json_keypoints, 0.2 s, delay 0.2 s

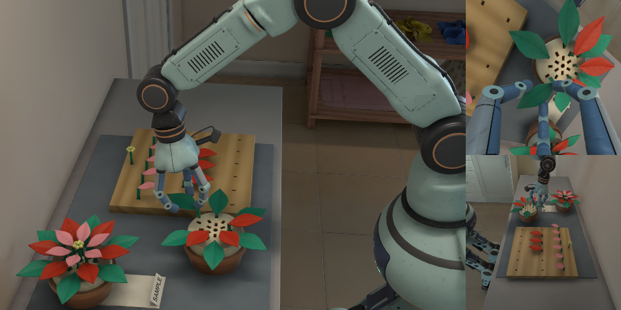R 465 34 140, -20 10 -97, -2 99 11, 40, tips 0 -28 146, 21 13 147, -26 16 147. Base. Camera 318 1021 976, 5 -81 -59, -100 -7 2
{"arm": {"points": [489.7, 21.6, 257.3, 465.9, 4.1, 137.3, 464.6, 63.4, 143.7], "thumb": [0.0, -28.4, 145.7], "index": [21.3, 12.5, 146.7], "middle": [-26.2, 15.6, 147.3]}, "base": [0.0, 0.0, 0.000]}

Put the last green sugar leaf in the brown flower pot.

{"arm": {"points": [487.7, 16.3, 252.7, 465.6, 8.0, 132.9, 464.6, 52.9, 138.5], "thumb": [0.0, -26.0, 145.0], "index": [21.0, 12.4, 146.6], "middle": [-23.5, 12.3, 146.4]}, "base": [0.1, 0.0, 0.000]}
